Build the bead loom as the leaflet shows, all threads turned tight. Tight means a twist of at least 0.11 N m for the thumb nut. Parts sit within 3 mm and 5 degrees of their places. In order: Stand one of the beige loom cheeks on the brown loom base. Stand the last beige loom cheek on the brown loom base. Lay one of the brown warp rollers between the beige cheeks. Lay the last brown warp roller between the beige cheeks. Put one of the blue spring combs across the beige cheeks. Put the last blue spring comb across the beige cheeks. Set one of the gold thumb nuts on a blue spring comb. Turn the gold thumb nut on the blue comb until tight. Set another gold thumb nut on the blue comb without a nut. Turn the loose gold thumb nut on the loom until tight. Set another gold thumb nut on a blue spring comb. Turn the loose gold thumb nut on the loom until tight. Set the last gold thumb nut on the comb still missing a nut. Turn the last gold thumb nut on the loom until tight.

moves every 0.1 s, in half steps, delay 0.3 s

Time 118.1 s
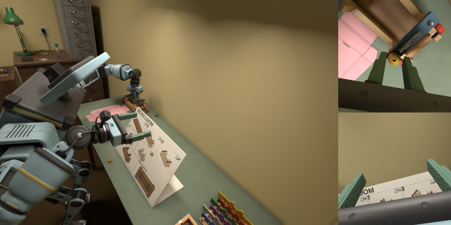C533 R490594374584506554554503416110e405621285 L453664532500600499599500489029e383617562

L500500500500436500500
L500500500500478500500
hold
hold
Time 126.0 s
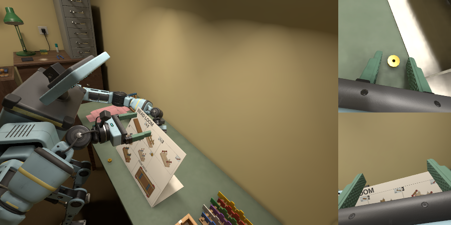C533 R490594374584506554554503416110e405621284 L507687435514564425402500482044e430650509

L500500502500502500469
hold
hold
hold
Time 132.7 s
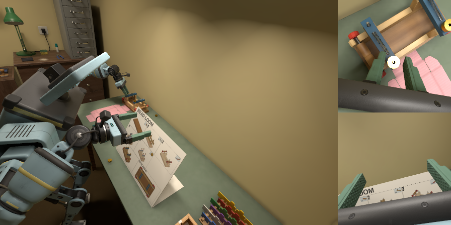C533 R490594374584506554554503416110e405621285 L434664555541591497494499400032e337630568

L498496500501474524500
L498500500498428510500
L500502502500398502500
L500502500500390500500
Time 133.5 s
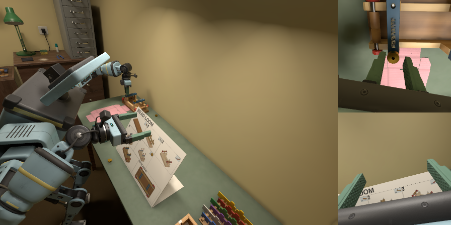C533 R490594374584506554554503416110e405621285 L433662555500600500566500425032e360626569

L500500500500388498500
L500500500500388500500e498494498
L500500500500388500500
L500500500500388500500
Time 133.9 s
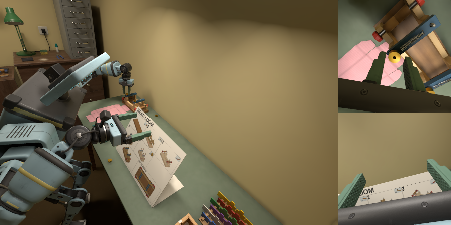C533 R490594374584506554554503416110e405621285 L433662555500600500600500501032e360626569

L500502500500412500500
L500500500500458500500
L500498500500490500500
hold
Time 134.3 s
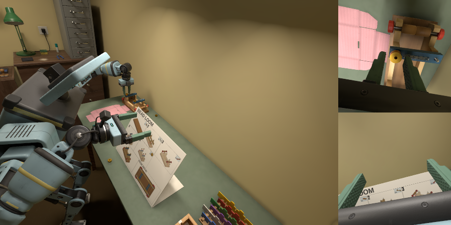C533 R490594374584506554554503416110e405621285 L433662555500600500573500568032e360626569

hold
L500504502500500500496
L500506504
hold
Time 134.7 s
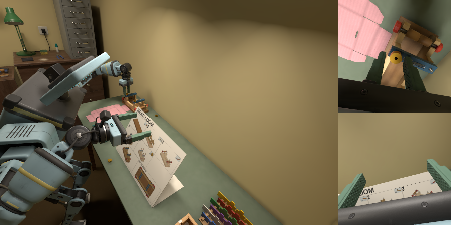C533 R490594374584506554554503416110e405621285 L433662555500600500559500581032e360626569

L500502502500500500485
hold
hold
hold
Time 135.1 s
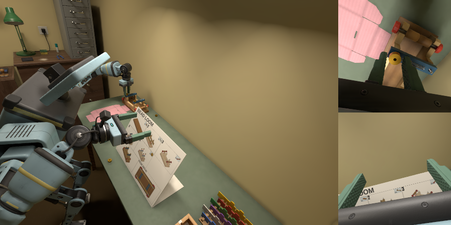C533 R490594374584506554554503416110e405621285 L433663555500600500559500581022e360626569

L500500500500508500500
L500500500500548500490
L500500500500592500500
L500500500500610500500e498496498
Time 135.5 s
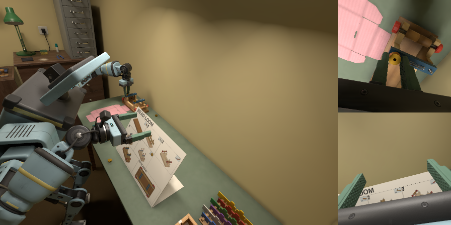C533 R490594374584506554554503416110e405621285 L433663555500600500561500580021e360626569

L500500500500612500500
L500500500500614500500
L500502500500614500500
L500502500500614500500
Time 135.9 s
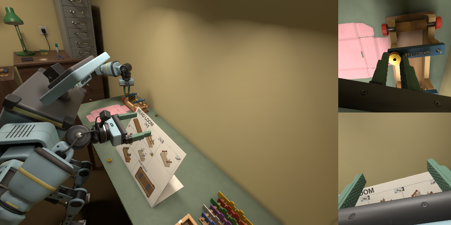C533 R490593374584506554554503416110e405621285 L433663555500600500599500516021e359626569

L500502500500614500500e500498498
L500502500500614502500
L500502500500614502500
L502502500500612500500
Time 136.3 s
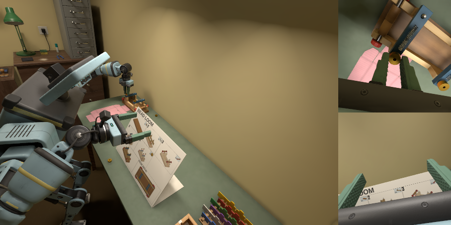C533 R490593374584506554554503416110e405621285 L433663555500600500582500443021e359627569

L502502500500614500500
Re500502500 L502502500500614500500e500496500
L502502498500614502500
L502502498500614500500
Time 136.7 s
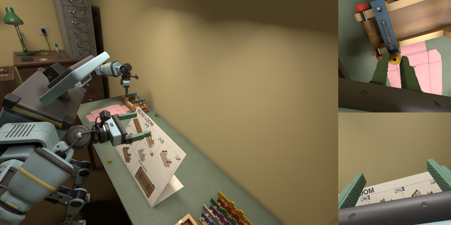C533 R489594374584506554554503416110e405621284 L433663555500600501500501400021e360627569

L502502498498614500500
L500502498498614500500
L500502498500614502500e500498498
L500502498500614502500
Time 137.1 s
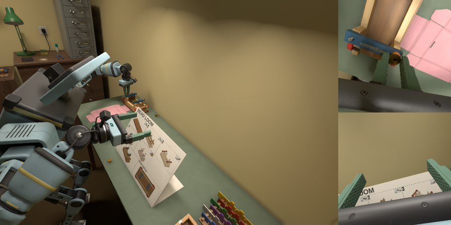C533 R490593374584506554554503416110e405621285 L433663556500600501424500435021e360627569

L502502498498614502500
L500502498498614502500
Re500502500 L500502498498614500500e498498500
L500502498498614502500
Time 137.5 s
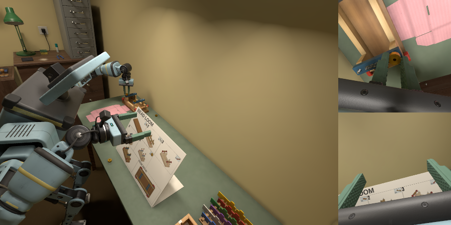C533 R490593374584506554554503416110e405621284 L433663556500600501401500516021e360627569

L500502498500614502500
L500502500500614500500
L500502500500606500510
L500502500500566502507
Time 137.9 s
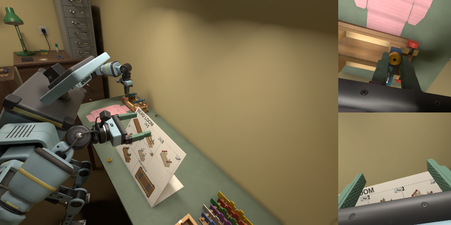C533 R490594374584506554554503416110e405621285 L433663555500600501448499586021e360627569

hold
hold
L500498500500492498500
L500498500500452498500e498494500
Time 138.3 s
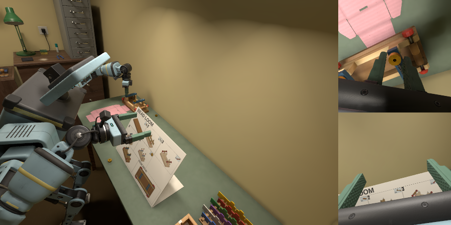C533 R490594374584506554554503416110e405621285 L433664555499600501497499600028e360628569

L500498500500408500500
L500500500500390500500
L500500500500388500500
Re500502500 L500498500500386500500e498494500
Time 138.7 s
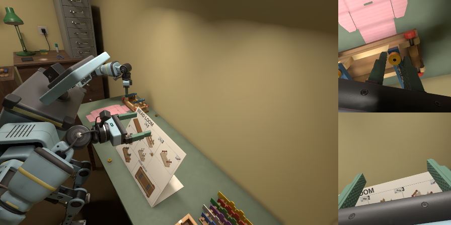C533 R490593374584506554554503416110e405621284 L433663555500600500462500592028e360627569

L500500500500386500500
L500500500500386498500
L500500500500386500500
L500500500500386500500
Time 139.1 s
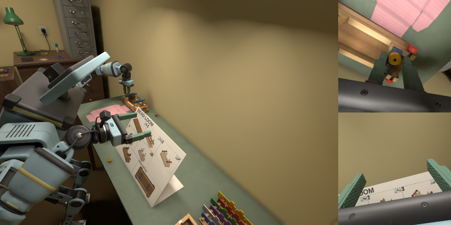C533 R490594374584507554554503416110e406621285 L433663555500600500405500531028e360627569

Re500502500 L500500500502386500500e498494500
L500500500502386500500
L500498500500388498500
L500500500500388498500
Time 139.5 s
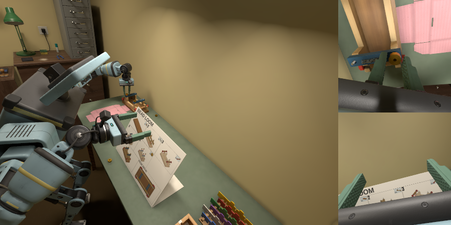C533 R490594374584506554554503416110e406621285 L433663555499600501415500448028e360626569

L500500500500386500500
L500500500500386500500
L500500500502386500500e498496498
L500500500502386500500
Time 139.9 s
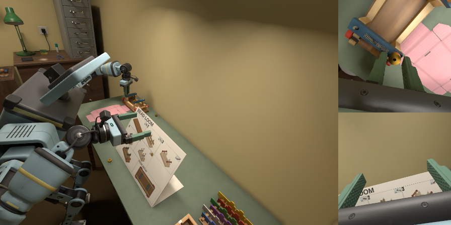C533 R490593374584506554554503416110e406621285 L433663555500600500484500401028e360627569

L500500500500386498500
L500502500500386498500
L500500500500386500500e500496498
L500498500500388500500
